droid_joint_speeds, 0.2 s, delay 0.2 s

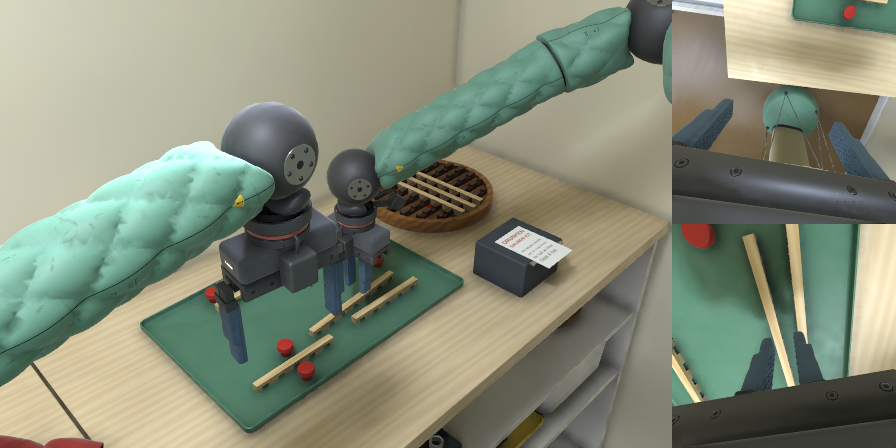R joints 116 30 -127 105 -73 64 142, 760 -102 64, 0 0 -100, -98 -19 0, 23. L joints 112 55 -86 134 -65 97 -99, 507 183 297, 0 0 -100, 0 -100 0, 110. Torso joints 610. Camera 32 442 769, 69 -48 -54, -59 -81 -4

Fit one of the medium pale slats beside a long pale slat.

[-0.11, -0.05, -0.02, -0.09, -0.06, -0.06, -0.01, 0.79, 0.00, 0.00, 0.00, 0.00, 0.00, 0.00, 0.00, 0.00, 0.000]
